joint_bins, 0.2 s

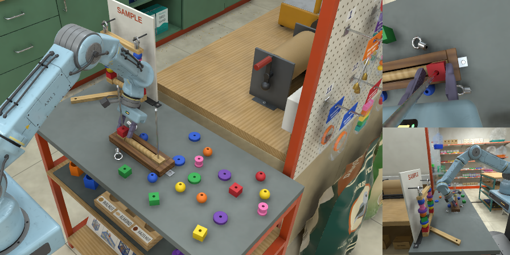R joints -9 60 4 80 -21 83 -14, 562 121 51, -50 0 -87, 0 100 0, 42. Torso joints 576. Camera -66 -765 963, 57 51 -65, 68 -73 2

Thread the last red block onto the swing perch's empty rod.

128 128 128 128 128 128 128 149 128
